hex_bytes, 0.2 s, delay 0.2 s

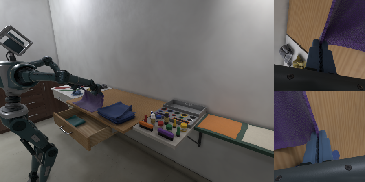R -361 439 1367, 28 71 64, 48 -68 54, 3. L -634 444 1607, 65 58 49, -39 81 -44, 3. Base. Camera 1403, 0 29 96, 100 1 0

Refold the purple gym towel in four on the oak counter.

800800800800800800FCB80680380B800800800F66800800800
